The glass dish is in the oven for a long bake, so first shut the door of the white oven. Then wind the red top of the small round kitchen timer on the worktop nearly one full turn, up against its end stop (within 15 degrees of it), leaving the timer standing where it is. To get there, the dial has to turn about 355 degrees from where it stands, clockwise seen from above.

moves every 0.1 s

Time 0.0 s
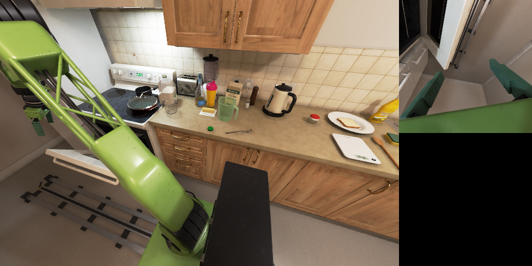C542 R289618393467594491533503406104e395502345 E428542

hold
E509499
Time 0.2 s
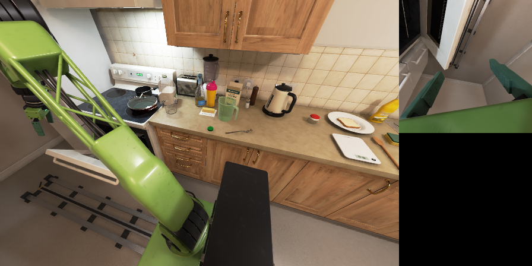C542 R289618393467594491533503406104e395502345 E428542

E531497
E563493
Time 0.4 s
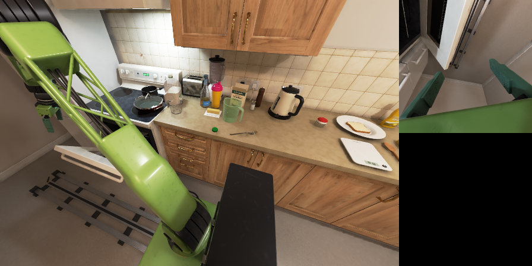C541 R301619407466594494526503404104e403502352 E432542

E596490
E622487
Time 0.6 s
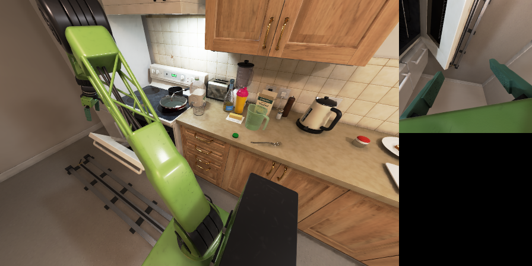C540 R343619446466594501505503400104e431502370 E444541

E639485
E643484
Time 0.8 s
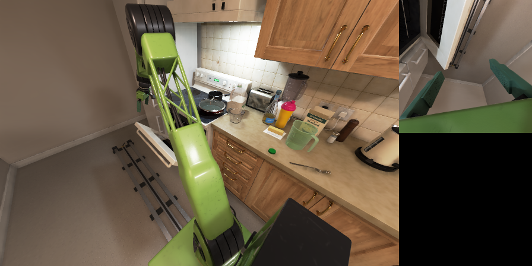C538 R415620483467594511475503403104e477503384 E462539

E634485
E613488
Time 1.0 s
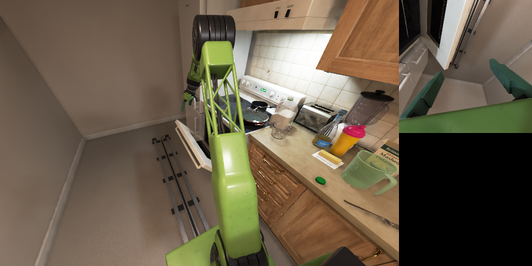C536 R492620497472594520448503415104e522503385 E479537

E582491
hold
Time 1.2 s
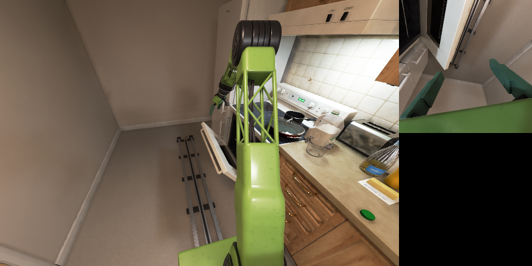C535 R539621494476594525434503425104e549504378 E489536

hold
hold
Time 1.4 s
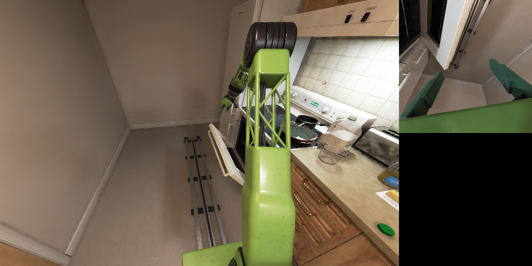C535 R550621493477594526431503428104e555504376 E491535

hold
hold
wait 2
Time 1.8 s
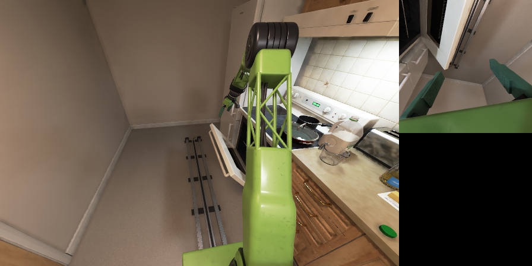C535 R551621492477594526430503428104e556504376 E491535

R498506500502499499500
R496514500504498498496
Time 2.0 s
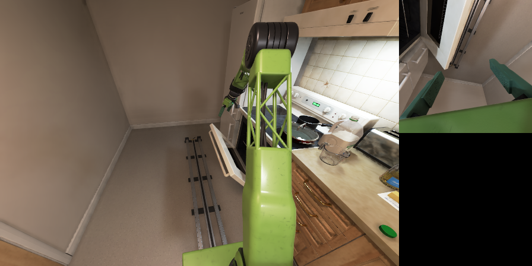C535 R550622493478594527431504428104e555504376 E491535

R493523500506497497500
R491531501508496496487
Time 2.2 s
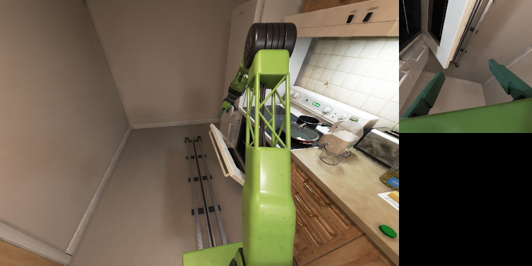C535 R549627493479593530433509427100e554504377 E491535

R488539500510495494500
R486545499511494491481
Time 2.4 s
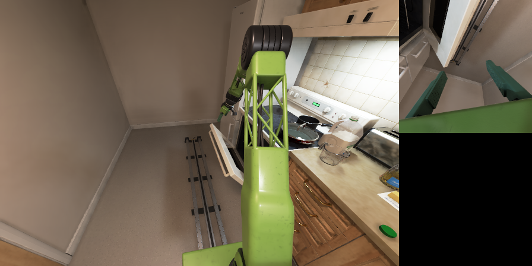C535 R546635493481591536436517425089e552506379 E491535

R485548498510493490500
R485549497508493489475
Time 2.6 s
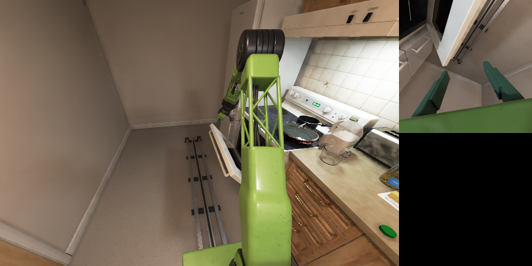C535 R543645492486589542442527423074e549509382 E491535

R486549497507493488500
R486549496506493487472
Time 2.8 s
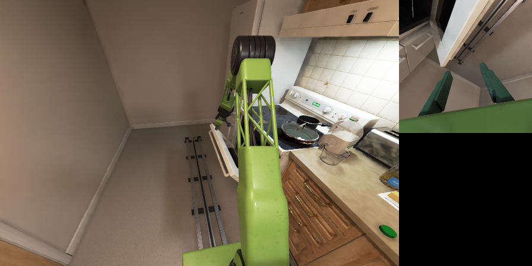C535 R540656492492588547449536422056e545513387 E491535

R487549497505493487500
R487549496504493486472
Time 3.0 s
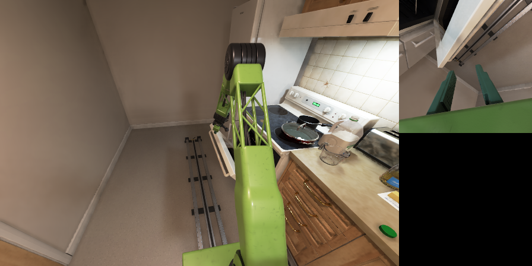C535 R537667491498587550457544421038e541518392 E491535

R489550495502492486500
R490551495501492485478
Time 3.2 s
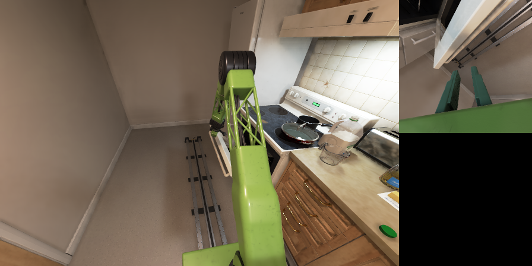C535 R535678490504586551467549420021e536525398 E491535

R491550497501492484500
R490550497500492484486
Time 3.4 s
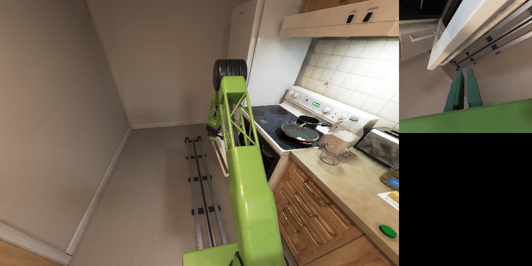C535 R532689489511584552478553418008e531532403 E491535

R493551496499492485500
R494551497498492485500
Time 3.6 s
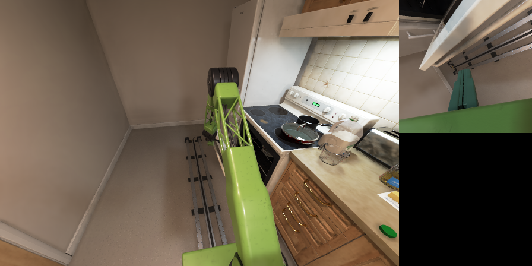C535 R531700489517583553489555417000e526541409 E491535

R496551498497492484500
R498551499496492484500
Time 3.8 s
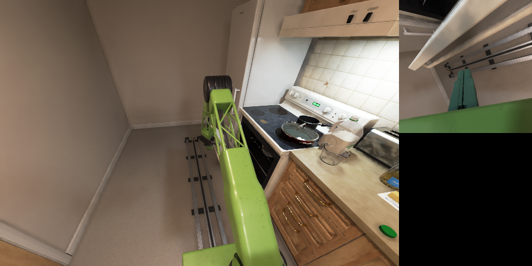C535 R530711488524582552501553415000e521551415 E491535

R501551500495492485500
R504551501495492486500
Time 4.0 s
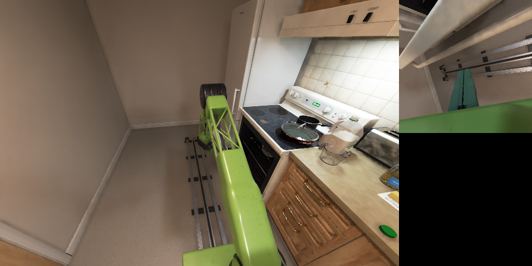C535 R530722488530581550512549414000e518561420 E491535

R506551503494493486500
R509549504493494487500
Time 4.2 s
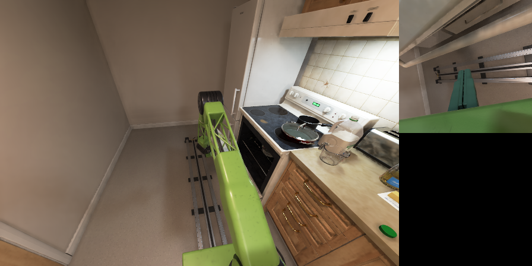C535 R531733489536580549522543413000e515573424 E491535

R511541505494495490500
R512532505495496493500
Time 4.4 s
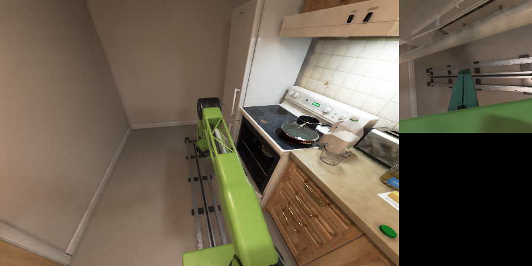C535 R534743490540579546529537412000e515582428 E491535

R510522504496497495500
R506514502498498497500
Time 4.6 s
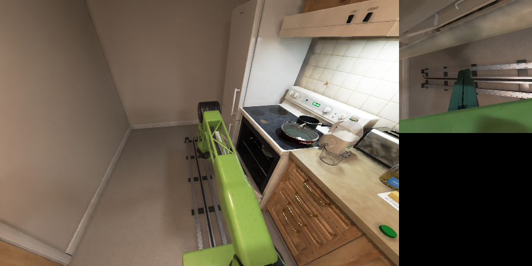C535 R536748491542579544532533411000e515588429 E491535

R503506501499499499500
hold
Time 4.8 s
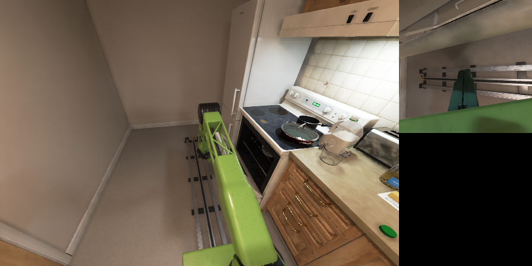C535 R537750491543579544533531411000e516589430 E491535

hold
R499500500
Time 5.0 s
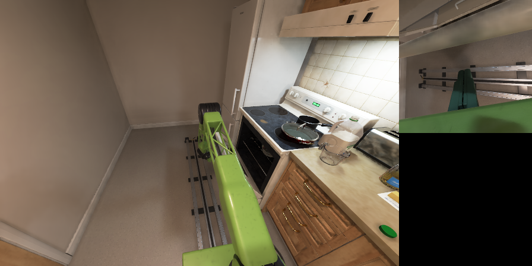C535 R537750491543579544533531411000e516589430 E491535

hold
hold
R506491501
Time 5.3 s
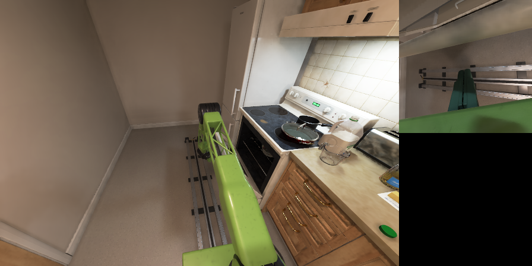C535 R537750491543579544533531411000e516589430 E491535

R511482502
R515477502
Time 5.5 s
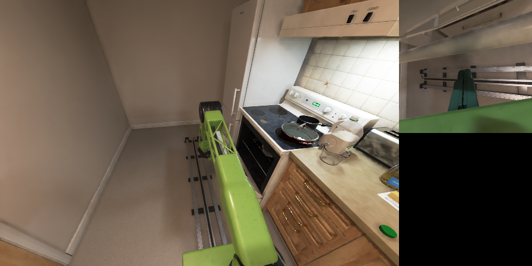C535 R539746492543579544533532411000e518586430 E491535

R516478502
R519477503
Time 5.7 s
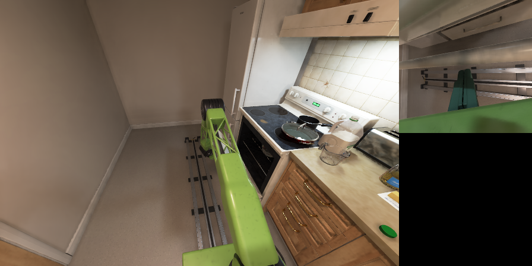C535 R543741492543579544533532411000e521581428 E491535

R520478503500501501500
R522477503
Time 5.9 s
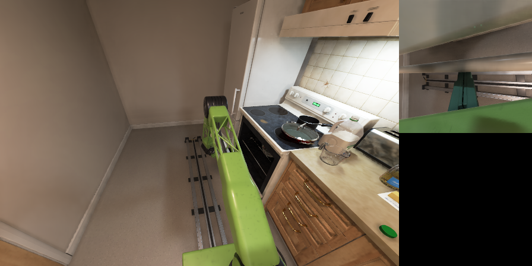C535 R547737492542579544533532411000e525577427 E491535

R526475503
R530474504499500501500
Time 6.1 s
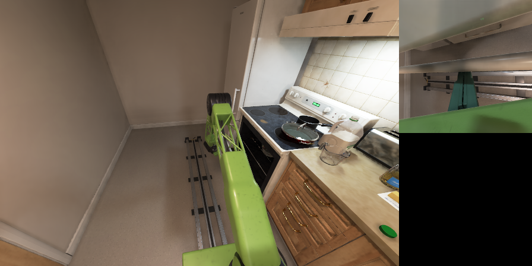C535 R552731493542580544533532411000e529572426 E491535

R535472505
R539472506
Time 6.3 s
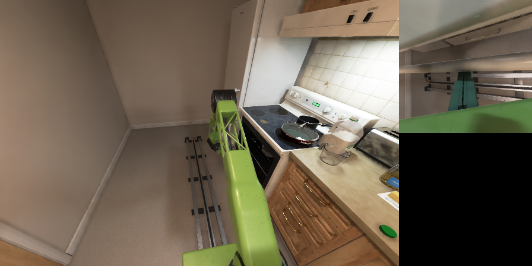C535 R559725494541580543532531411000e535567424 E491535

R541473506499501501500
R542475507
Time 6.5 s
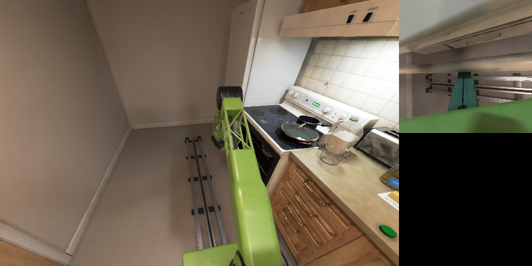C535 R568719495541581542532531410000e543562422 E491535

R543476507
R543478507500500501500
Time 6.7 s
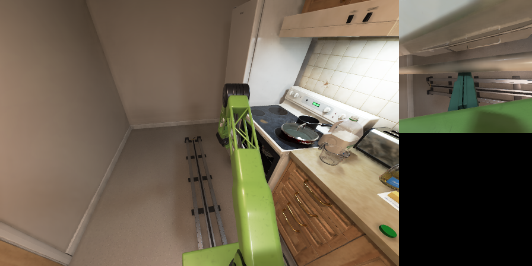C535 R577714497541581542531531410000e550558420 E491535

R544478506
R543482506499500501500
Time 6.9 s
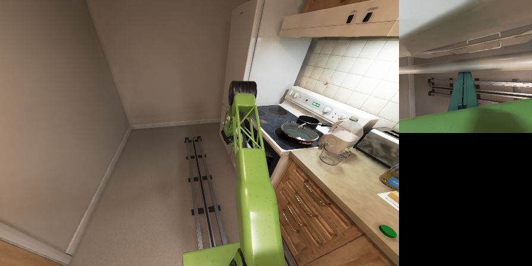C535 R587709498540581542531531410000e557555418 E491535

R541484506
R538482506500496499500
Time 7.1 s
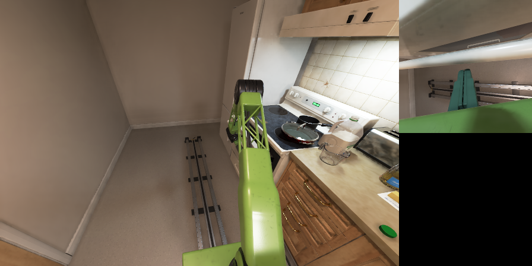C535 R595706500539582541531531410000e564553417 E491535

R532480504501491498510
R519475498500488498500
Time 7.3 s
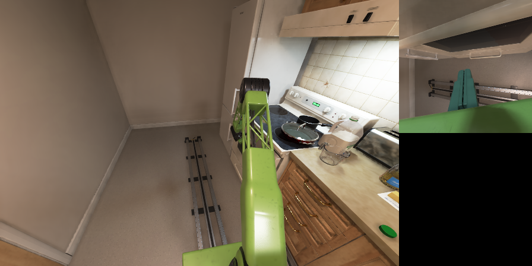C535 R603701501538581544537531412000e569550414 E491535

R506469491500486497534
R495463483500486497500
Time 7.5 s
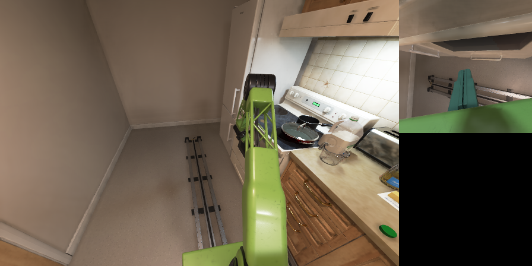C535 R604695499535581548547529417000e572544410 E491535

R490463475498487498540
R485463469497487498540
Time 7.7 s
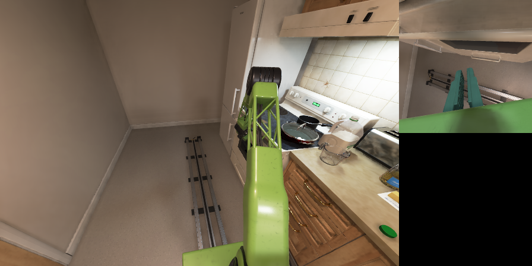C535 R602686494531580550556528422016e571536404 E491535

R482464465497488499540
R480466462497489499540
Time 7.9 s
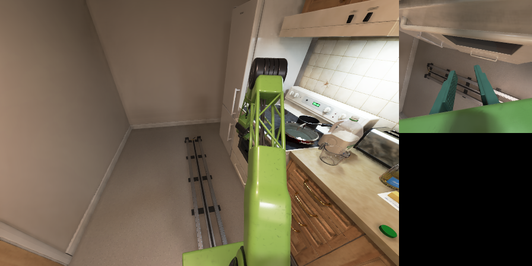C535 R598678486527581552563525427044e570527397 E491535

R480467461497490499540
R479469460497490499536
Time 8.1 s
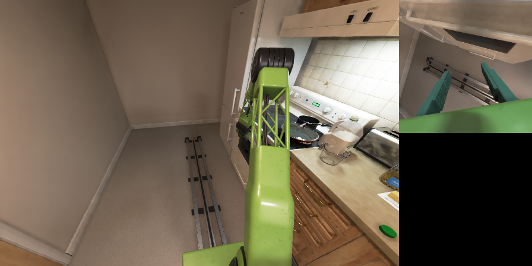C535 R594671478524582552569523431073e568518390 E491535

R479470459497491499529
R479471458497492499500
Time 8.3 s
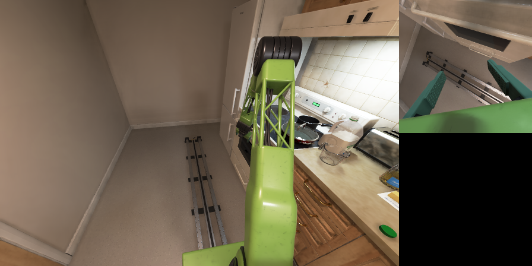C535 R589664469521583552574521436101e566510382 E491535

R479472458496492500503
R480472457497491500500
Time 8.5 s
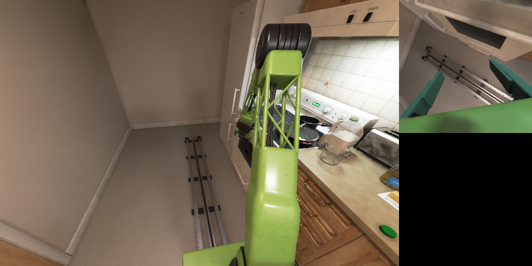C535 R585658460518584552578520440104e564503374 E491535

R480472457497491499500
R479473457497492499500
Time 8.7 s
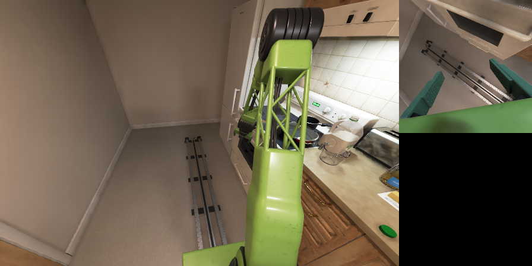C535 R581652450516584551582518446104e562496365 E491535

R479474457498492499500
R480473457498491499500
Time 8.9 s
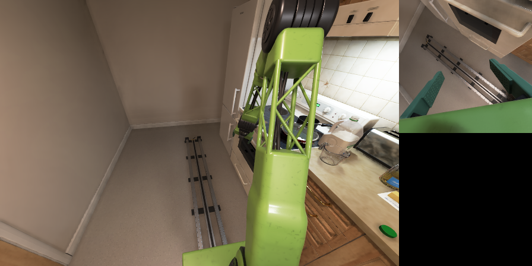C535 R576646441513585551585516451104e559490356 E491535

R480472457498491498500
R480472457499491498500
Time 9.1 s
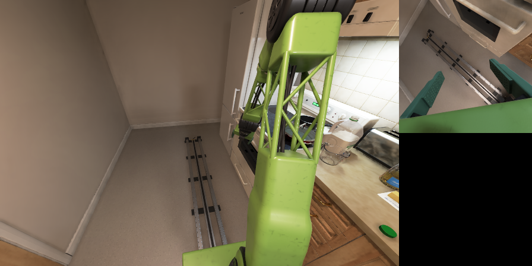C535 R572640431511585551589514457104e557484345 E491535

R481473458499491498500
R483474462500492498500
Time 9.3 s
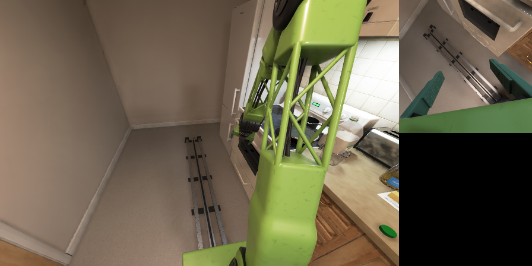C535 R568634422509585552592513463104e554479334 E491535

R485477467500492498500
R490482477500494498500
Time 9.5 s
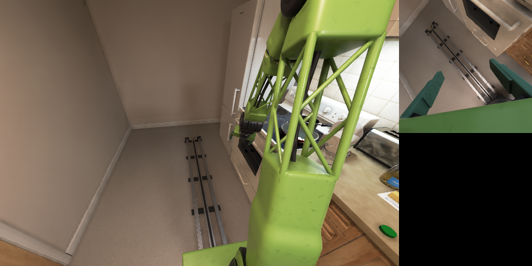C535 R564629414507585552594511469104e553475324 E491535

R494488486500496499500
R496495494
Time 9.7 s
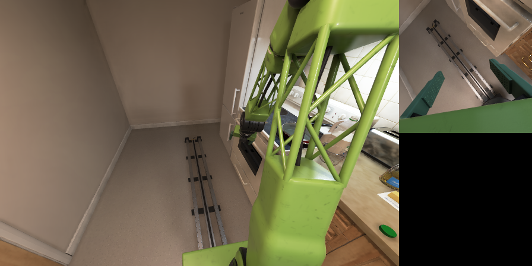C535 R563626411507585553595510472104e552473319 E491535

hold
hold
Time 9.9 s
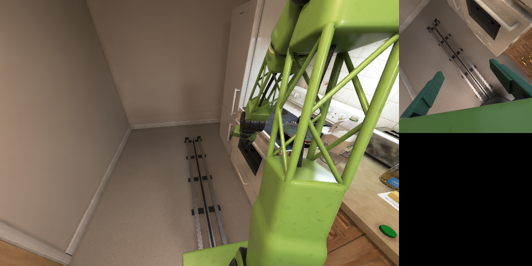C535 R563625410506585553595510472104e552473318 E491535

hold
hold
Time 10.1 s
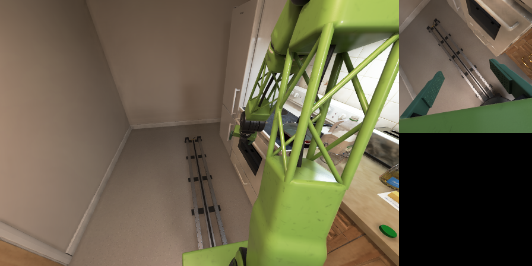C535 R563626411506585553595510472104e552473318 E491535

B499500497
B497500491
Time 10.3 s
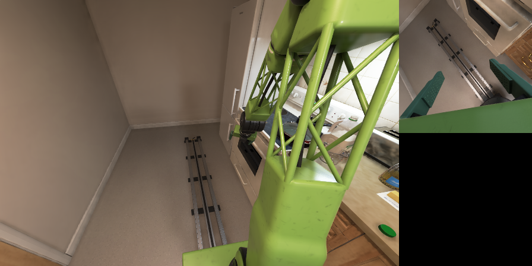C535 R563626411506585553595510472104e551473318 E491535

B495500484
B493500477
